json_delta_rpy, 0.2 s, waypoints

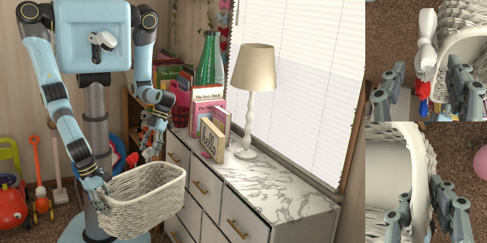R 578 -78 28, 23 32 -92, 51 -85 -17, 11. L 341 148 105, 22 -40 -89, 90 43 3, 56. Camera 1626 -292 757, -85 39 -36, 40 91 4

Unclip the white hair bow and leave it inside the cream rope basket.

{"right": {"position": {"x": -0.2, "y": -0.3, "z": 1.4}, "rotation": {"roll": 1.2, "pitch": 0.1, "yaw": -0.1}, "grip": 0.00}, "left": {"position": {"x": -1.0, "y": 0.3, "z": -0.3}, "grip": 0.15}}
